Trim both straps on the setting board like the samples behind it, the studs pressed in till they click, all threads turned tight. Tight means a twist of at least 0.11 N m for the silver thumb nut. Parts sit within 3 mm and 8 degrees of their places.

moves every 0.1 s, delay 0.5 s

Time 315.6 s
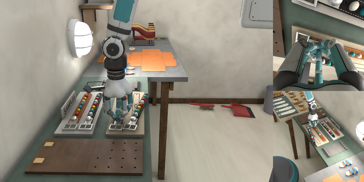C523 R483602431500600500574500568009t500489643i512494645m511508644r494511644l488498644e521445428

Rt500499499i495505495m494497495r501494495l505500495
Rt500488503i510500502m504510502r492507502l490495502
Rt500485503i513499502m505513502r490510502l487494502
Rt500487504i515499503m506515503r489511503l486493503
Rt500495502i510498502m503509502r494507502l491496502
R501497501i503499501m501503501r498502501l498499501
R501493501i499500500r501499500
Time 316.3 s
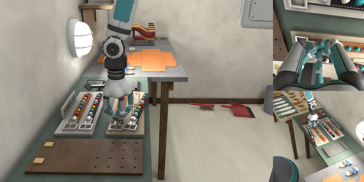C523 R483602431500600500577500564009t500488643i512493644m511508644r494511644l488498644e521445428

R501490501i498500500m500499500r501499500
R503487504
R505486508500497501500
R509488515500487500500
R512491522500476500500
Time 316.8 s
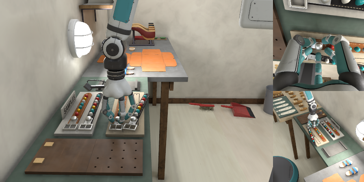C523 R483602431500600500577500564036t500475647i526492647m515522647r484521647l475491647e521445428

R514495524500470500500
R514497524501467500500
R514497523501466500500
R513497522500465500500
R514498523500465500500
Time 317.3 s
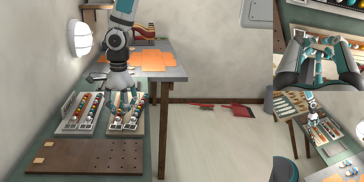C523 R486596437500600500563500577035t500475647i524492647m515521647r485520646l476492647e524438432

R514498523500466500500
R513498523500466500500
R513498522500465500500
R514498523501465500500
R513498523501466500500
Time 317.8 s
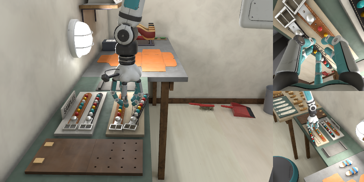C523 R492595448500600500512500599035t500475647i524492647m515521647r485520646l476492647e526436439

R513498523500466500500
R514498522500465500500
R514498522500465500500
R514498523500466500500
R515497526501471500500
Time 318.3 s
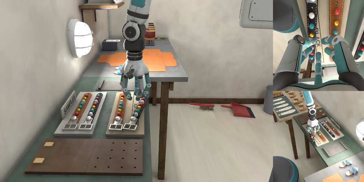C523 R498594461500600500450500586035t500475647i524492647m515521647r485520646l476492647e530435448

R515497526501477500500
R510498516500487500500
R504499506500495500500
hold
hold
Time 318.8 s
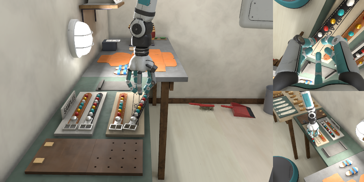C523 R506593474500600500407500536035t500475647i524492647m515521647r485520646l476492647e535434459

hold
Rt500491503i513496504m505507503r495507503l488496504
Rt500470506i542486505m517524506r482524506l458487505
Rt500452504i564479498m528539504r471540504l436480498
Rt500444497i569477484m531543498r469543498l430478484
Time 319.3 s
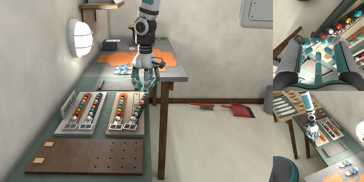C523 R508593479500600500403500524035t500475647i524492647m515521647r485520646l476492647e537434462

Rt500462494m524533494r476533494
Rt500480494i526492486l474491486
Ri513496491l488496491
Ri509497493l490497492
Ri506498495
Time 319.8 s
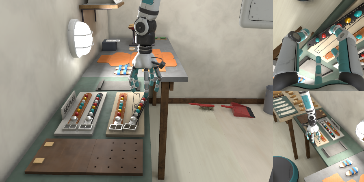C523 R508593479500600500403500524103t500439653i570477652m534547653r465547653l430478652e537434462

Rt500505500m499499500r501499500l495498496
R501501500t500509500m497496500r503496500
R501503500t500511500m495493500r505493500
R501504500t500510500m494492500r506492500
R501504499t500508500m494491500r506492500
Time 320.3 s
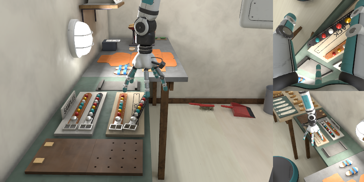C523 R508593479500600500403500524158t500410646i609464633m553573647r447573647l388464630e537434462

R501504499t500506500m494491500r506492500
R501504500t500504500m494491500r506491500
R501504500t500504500m494491500r506491500
R501504500t500505500m494491500r506491500
R501504500t500507500m493491500r507491500
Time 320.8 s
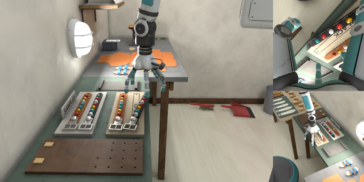C523 R508594479500600500403500524142t500423647i612463629m547565647r453564647l387463629e536435462

R501504500t500508500m493491500r507491500
R501503500t500508500m493491500r507491500
R501503500t500508500m493491500r507491500
R501504500t500508500m493491500r507491500
R501505500t500508500m493490500r507490500
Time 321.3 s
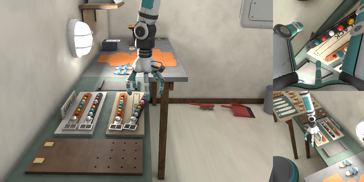C523 R508597478500600500403500524116t500431647i613463629m538552647r462552647l387463629e535437462

R501505500t500508500m493490500r507490500
R501505500t500509500m493490500r507490500
R501505501t500511500m493490500r507490500
R501505501t500511500m493490500r507490500
R501504500t500512499m496495499r504495499
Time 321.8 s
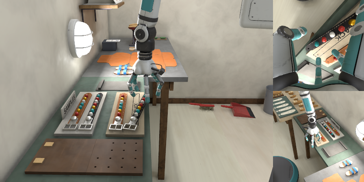C523 R508600478500600500403500524086t500443647i613463629m528539647r472539647l387463629e535439463

R501503500t500511499m497496499r503496499
R501502500t500512500
R501501500t500501500
Rt500506497i498501502m495493497r506493497l502501502
R501500500t500501500i500500499m500499500r501499500l500500499
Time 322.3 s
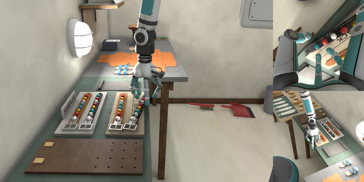C523 R508603479500600500403500524053t500458647i613463629m518525647r482525647l387463629e534442464

Rt500503501l500500499
Rt500501502i501500499l499500499
Rt500504501m500500501r500500501
Rt500505500i501500500m497497501r502497501
Rt500506499m497497500r502496500
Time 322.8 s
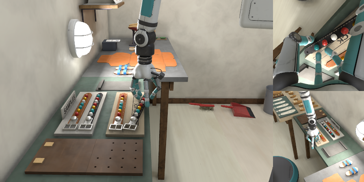C523 R508604478500600500403500524037t500469645i612464630m514520645r486520645l388464630e533443464

Rt500506500m497496500r503496500
Rt500505500m497495500r503495500
Rt500504500m497496500r503496500
Rt500505500m497496500r503495500
Rt500505500m496495500r504495500
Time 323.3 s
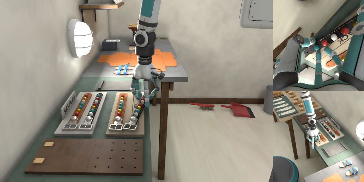C523 R508604478500600500403500524032t500475647i613463629m514519647r486519647l387464629e533444464

Rt500505500r504495500
Rt500506500m499499499r501499499
Rt500503498m497496497r503495497
Rt500508495i497501502m494492494r506491494l504501504
Rt500513491i494502505m492487492r508487492l506502505
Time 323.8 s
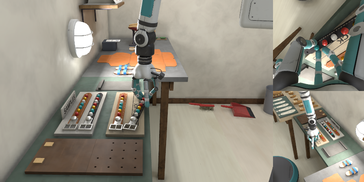C523 R508604479500600500403500524021t500481647i613463629m511515647r489515647l387464629e533443464

Rt500514491i494502505m492487492r509487491
Ri494502505l506502505
R502498499501500500500i494502505r507487492l506502505
R501496499i494502505l506502505
R499495500502499499500i494502504l506502504
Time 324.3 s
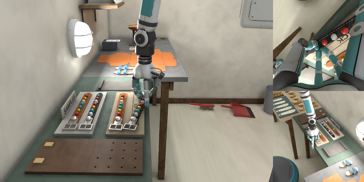C523 R508604479500600500403500524017t500484647i611464631m508514647r491514648l388464630e533443464

R498495501502498499500i494502504l506502504
R494496501501495500500t500515492i494502504l506502504
R490497502501493500500i493502504l506502504
R488498502500492500500
R488499502500491500500
